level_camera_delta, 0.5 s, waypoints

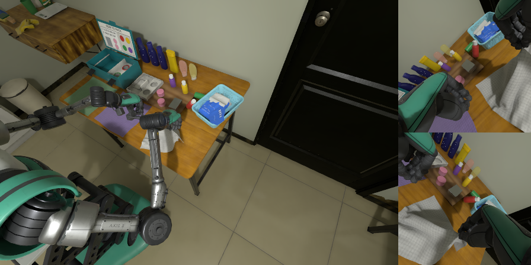R -179 686 446, -1 100 -2, 26 2 97, 0, tips 14 43 125, 21 52 126, 2 49 125, -12 47 122, -28 49 110. L -337 689 537, -1 100 0, -67 0 -74, 0, tips 13 -42 122, 23 -51 126, 3 -51 125, -13 -52 122, -28 -54 109. Base. Camera 1528, -6 86 51, 100 7 0

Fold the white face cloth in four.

R500500500501500500500t505536480i498477489m503491495r500501500l500500500 L510535483500500500535t501521502i499479500m500481500r500480500l500481500 B499500500
